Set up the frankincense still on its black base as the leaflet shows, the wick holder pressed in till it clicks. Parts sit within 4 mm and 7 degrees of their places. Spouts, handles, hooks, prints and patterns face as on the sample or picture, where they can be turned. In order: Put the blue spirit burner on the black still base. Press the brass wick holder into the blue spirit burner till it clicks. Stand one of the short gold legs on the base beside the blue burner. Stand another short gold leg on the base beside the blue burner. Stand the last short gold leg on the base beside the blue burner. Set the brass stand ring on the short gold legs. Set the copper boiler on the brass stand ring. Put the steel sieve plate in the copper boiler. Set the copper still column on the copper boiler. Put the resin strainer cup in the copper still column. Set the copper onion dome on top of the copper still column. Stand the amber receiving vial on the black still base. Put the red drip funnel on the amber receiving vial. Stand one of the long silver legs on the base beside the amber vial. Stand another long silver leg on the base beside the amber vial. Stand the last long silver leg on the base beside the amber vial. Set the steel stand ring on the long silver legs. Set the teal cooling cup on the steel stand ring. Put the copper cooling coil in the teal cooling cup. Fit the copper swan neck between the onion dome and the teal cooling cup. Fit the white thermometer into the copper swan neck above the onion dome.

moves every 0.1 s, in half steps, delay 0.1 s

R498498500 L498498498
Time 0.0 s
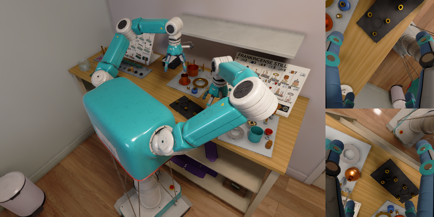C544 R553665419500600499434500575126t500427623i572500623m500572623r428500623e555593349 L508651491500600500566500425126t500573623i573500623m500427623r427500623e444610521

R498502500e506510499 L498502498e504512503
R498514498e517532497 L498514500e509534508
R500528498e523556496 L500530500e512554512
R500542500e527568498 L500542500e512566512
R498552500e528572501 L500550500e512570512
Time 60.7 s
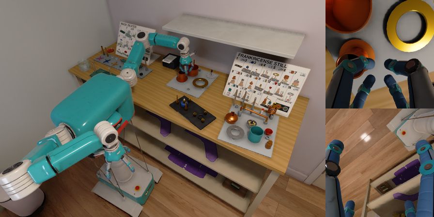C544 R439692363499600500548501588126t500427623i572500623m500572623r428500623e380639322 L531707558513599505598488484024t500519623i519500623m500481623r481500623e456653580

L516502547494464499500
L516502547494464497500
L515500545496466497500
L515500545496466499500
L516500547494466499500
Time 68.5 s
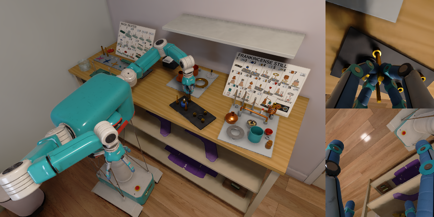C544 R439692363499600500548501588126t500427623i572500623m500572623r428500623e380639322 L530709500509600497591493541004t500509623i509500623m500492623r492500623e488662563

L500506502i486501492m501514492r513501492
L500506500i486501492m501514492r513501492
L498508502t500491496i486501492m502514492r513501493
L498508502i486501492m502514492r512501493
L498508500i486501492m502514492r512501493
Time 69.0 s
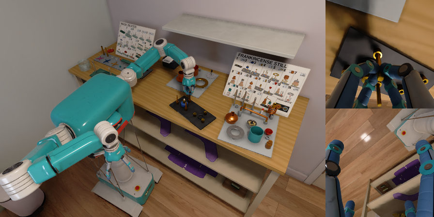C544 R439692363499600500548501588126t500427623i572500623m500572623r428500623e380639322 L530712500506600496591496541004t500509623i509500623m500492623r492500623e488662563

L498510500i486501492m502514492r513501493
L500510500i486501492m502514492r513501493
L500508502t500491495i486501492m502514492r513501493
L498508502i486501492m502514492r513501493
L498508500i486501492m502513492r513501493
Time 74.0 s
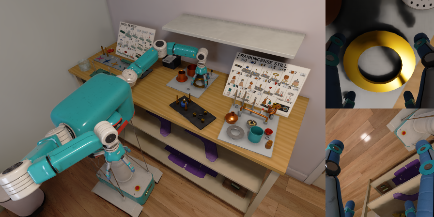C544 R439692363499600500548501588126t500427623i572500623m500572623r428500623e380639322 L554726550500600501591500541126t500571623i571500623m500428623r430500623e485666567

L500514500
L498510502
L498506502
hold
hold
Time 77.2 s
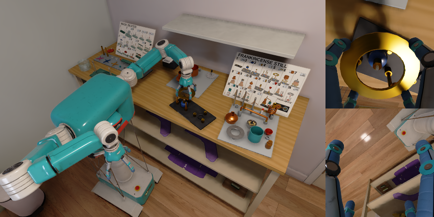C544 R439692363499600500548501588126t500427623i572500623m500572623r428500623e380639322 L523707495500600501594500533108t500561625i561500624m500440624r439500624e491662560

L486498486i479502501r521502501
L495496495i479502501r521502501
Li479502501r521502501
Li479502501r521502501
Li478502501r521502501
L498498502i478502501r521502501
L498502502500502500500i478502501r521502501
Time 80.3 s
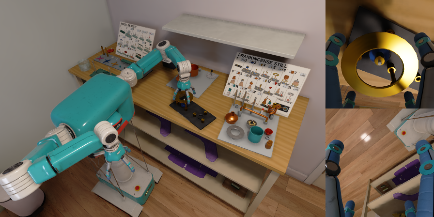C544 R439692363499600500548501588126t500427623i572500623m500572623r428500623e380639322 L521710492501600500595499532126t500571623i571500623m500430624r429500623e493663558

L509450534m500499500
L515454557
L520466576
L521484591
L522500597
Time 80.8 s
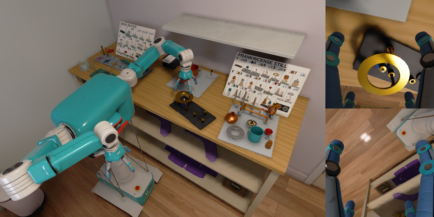C544 R439692363499600500548501588126t500427623i572500623m500572623r428500623e380639322 L525700506501600500595499532126t500572623i572500623m500428624r429500623e486659564

L524512599
L524518599
L524520599
L522520599500500500500
L522520599
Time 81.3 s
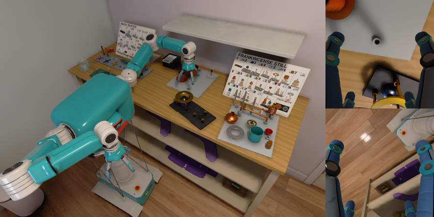C544 R439692363499600500548501588126t500427623i572500623m500572623r428500623e380639322 L531704534500600500595500532126t500572623i572500623m500428624r429500623e472656573

L522518599
L524514601
L524510601
L524504599
L524500597
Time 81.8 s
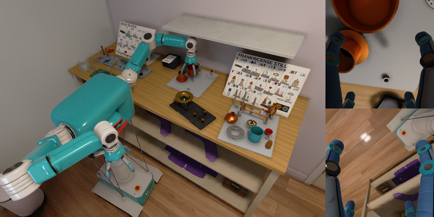C544 R439692363499600500548501588126t500427623i572500623m500572623r428500623e380639322 L537708561500600500595500532126t500572623i572500623m500428624r429500623e467654575

L522502587
L520506576
L515508555
L509508534
L504506515
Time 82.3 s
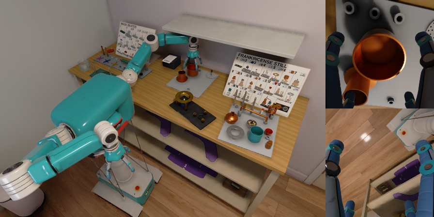C544 R439692363499600500548501588126t500427623i572500623m500572623r428500623e380639322 L543710581500600500595500532126t500572623i572500623m500428624r429500623e471657574

hold
hold
hold
L500504500502500500500t500497500i498500500m500502500r502500500
L500514500t500489500i489500500m500510500r510500500
L500522500t500488500i488500500m500511500r511500500
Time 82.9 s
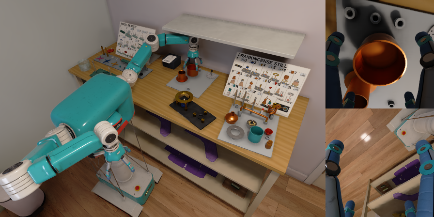C544 R439692363499600500548501588126t500427623i572500623m500572623r428500623e380639322 L543712582500600501595500532126t500571623i571500623m500429624r429500623e471657574

L500524502m500510499r510500499
L500520502t500500501i498500500m500501500r502500500
L498512500t500497501i493500501m500507501r507500501
Lt500501500i499500500m500501500r501500500
Lt500499499m500502499
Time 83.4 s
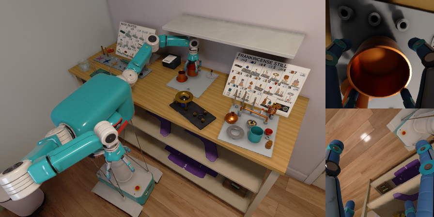C544 R439692363499600500548501588126t500427623i572500623m500572623r428500623e380639322 L543717582500600501595500532108t500561624i560500624m500439624r440500624e472658574

Li499500499m500499499r501500499
Lt500495500i492500500m500506500r508500500
Lt500498500i499500500m500502500r502500500
Lt500497500i498500500r502500500
Lt500490500i492500500m500508500r508500500
Lt500489500i490500500m500510500r511500500
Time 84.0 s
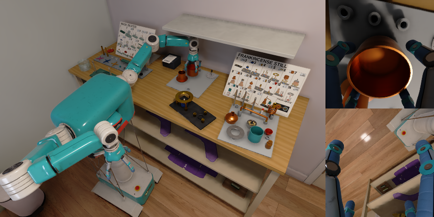C544 R439692363499600500548501588126t500427623i572500623m500572623r428500623e380639322 L543718582500600502595500532099t500557624i554500624m500445624r446500624e472658574

Lt500490500i489500500m500511500r511500500
Lt500499500i500500499m500499500r500500499
Lt500499500i492500500m500507500r508500500
Lt500493500i484500499m500515499r516500499
L500496500t500489499i479500497m500521497r522500497
L500486498
L499474494i480500498m500519498
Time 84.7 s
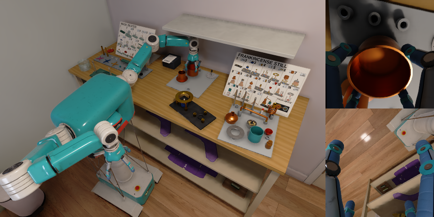C544 R439692363499600500548501588126t500427623i572500623m500572623r428500623e380639322 L543717582500600502595500532085t500550624i549500623m500451623r451500623e472658574

L499466471i480500498m500518498
L499466447r520500498
L497474422
L492482405
L487482396
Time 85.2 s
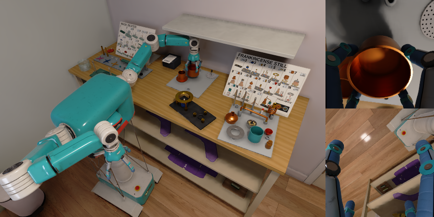C544 R439692363499600500548501588126t500427623i572500623m500572623r428500623e380639322 L543711569500600502595500532085t500549623i549500623m500451623r451500623e471657574

L483480398
L478474401
L473468404
L469462408
L468458410
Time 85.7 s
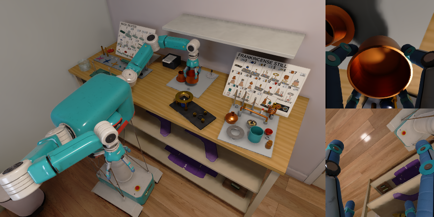C544 R439692363499600500548501588126t500427623i572500623m500572623r428500623e380639322 L538705541500600502595499532085t500549623i549500623m500451623r451500623e473656573

L468456410
L467456409e532502479
L465462407e537498472
L465470405
L467484409
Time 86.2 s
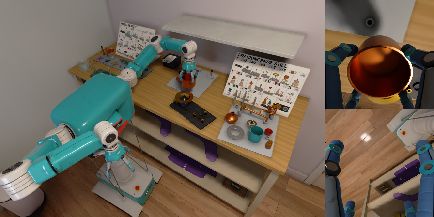C544 R439692363499600500548501588126t500427623i572500623m500572623r428500623e380639322 L529695516500600502595499532085t500549623i549500623m500451623r451500623e481657568

L466494411
L470502424
L476508437
L483508457
L490506474
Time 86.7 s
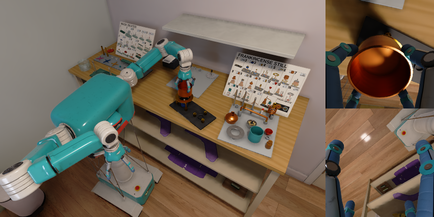C544 R439692363499600500548501588126t500427623i572500623m500572623r428500623e380639322 L522695495500600501595499532085t500549623i549500623m500451623r451500623e492659558

L494502489
Li480501498r520501497
L498496502i480501498r520501497
Li480501498r520501497
Li480501498r520501498
L498498502i480501498r520501498
L498502502i480502498r520502498
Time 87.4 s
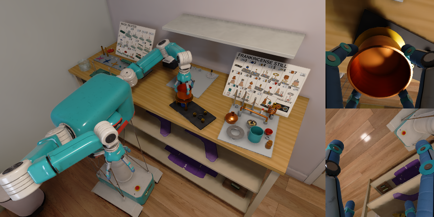C544 R439692363499600500548501588126t500427623i572500623m500572623r428500623e380639322 L521696492500600501595500532085t500549623i549500623m500451623r451500623e494660556

L498506502500500498500i480502498r520502498
L498508500i480502498r520502497
L498508500i480502498r520502497
L498508500i480502498r520502497
L498506502i480502498r520502498
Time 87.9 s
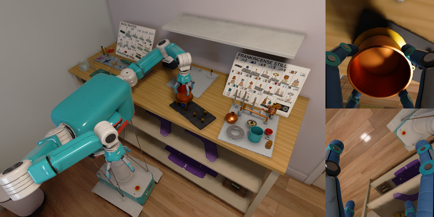C544 R439692363499600500548501588126t500427623i572500623m500572623r428500623e380639322 L521699492501600501595499532085t500549623i549500623m500451623r451500623e493660557

L500502502i480502498r520502498
Li480502498r520502498
Li480502498r520502498
Li480502498r520502497
L498500500t500492500i484502499m500515499r516502499
L498498500t500497500i494501500m500506500r506501500
Lt500501500i501500500m500499500r499500500
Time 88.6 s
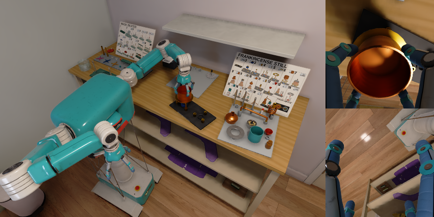C544 R439692363499600500548501588126t500427623i572500623m500572623r428500623e380639322 L521700492501600501595499532085t500550623i549500623m500451623r451500623e493661557

Lt500502500i502500500m500498500r498500500
Lt500503500i503500500m500497500r497500500
Lt500504500i504500500m500496500r496500500
L498496502t500507500i507500500m500493500r492500500
L498484502
L500472502
L505458507500494498500r498500500
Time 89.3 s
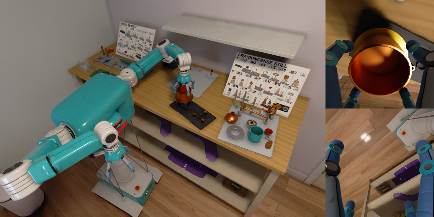C544 R439692363499600500548501588126t500427623i572500623m500572623r428500623e380639322 L521698493501600501595499532101t500558624i557500623m500443623r442500623e493660557

L511448518501488496500m500499500
L526450539501482496500
L541464558501478494500
L551486571501476492500
L556506578503474492500
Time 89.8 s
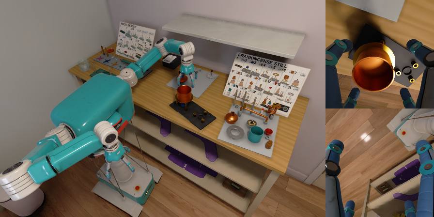C544 R439692363499600500548501588126t500427623i572500623m500572623r428500623e380639322 L528687502505600502589495546103t500559623i558500623m500442623r441500623e491658558

L557524581503474492500
L556534580501474492500
L554540580499474492500
L554544578500472490500
L556544578502472490500
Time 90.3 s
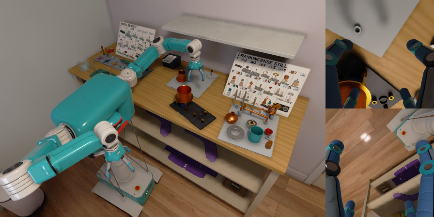C544 R439692363499600500548501588126t500427623i572500623m500572623r428500623e380639322 L544696524511599505574488566103t500559623i558500623m500442623r441500623e484659566

L556542578502474490500
L556538578500474490500
L556534578498474489500
L557530581498474489500
L559526583500472490500e518510489
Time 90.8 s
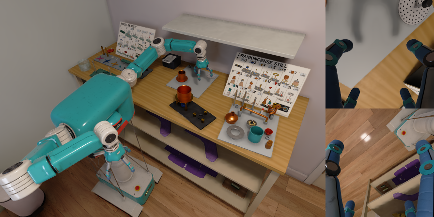C544 R439692363499600500548501588126t500427623i572500623m500572623r428500623e380639322 L559707546518598509554483583103t500559623i558500623m500442623r441500623e483661568

L559522583500472490500
L557518581498476489500
L550514575497480491500
L544510566499484494500
L531506548
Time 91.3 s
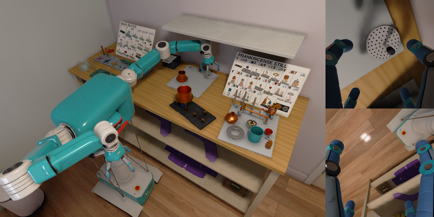C544 R439692363499600500548501588126t500427623i572500623m500572623r428500623e380639322 L575713568523597511532481593103t500559623i558500623m500442623r441500623e490666563

L519502532500498498500
L507498517
L501496506
hold
hold
L498506498500498500500t500496500i497500500m500502500r503500500
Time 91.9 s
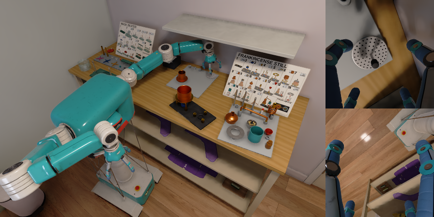C544 R439692363499600500548501588126t500427623i572500623m500572623r428500623e380639322 L578714574524596512530481593103t500559623i558500623m500442623r441500623e494669558

L499516496502498500500t500488500i489500500m500511500r511500500
L498522498i488500500r511500500
L498524500t500491500i488500500m500511500r511500500
L498518502t500495500i488500500m500511500r511500500
L498510500i488500500m500512500r512500500
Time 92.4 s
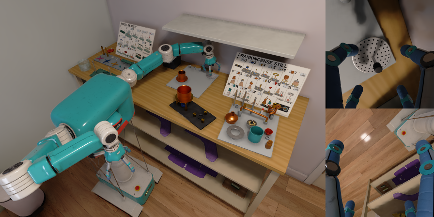C544 R439692363499600500548501588126t500427623i572500623m500572623r428500623e380639322 L578719573523596513529480593082t500547624i548500623m500452623r451500623e494670559

L500504500t500496500i488500500m500512500r512500500
Lt500494500i488500500m500512500r512500500
Lt500489500i488500500m500513500r513500500
L498496500t500488500i487500500m500513500r513500500
Lt500487500i489500500m500512500r513500500
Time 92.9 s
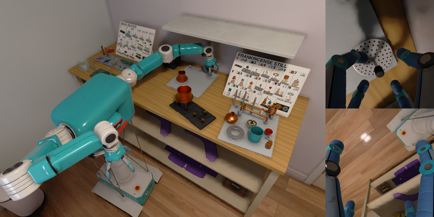C544 R439692363499600500548501588126t500427623i572500623m500572623r428500623e380639322 L579721573524596513529480593058t500540624i531500623m500468624r468500624e494671559

Lt500487500i494500500m500506500r506500500
Lt500492499i498500499m500503499r502500499
Lt500495498i491500497m500509497r508500497
Lt500495500i498500500m500502500r502500500
Li496500500m500504500r504500500
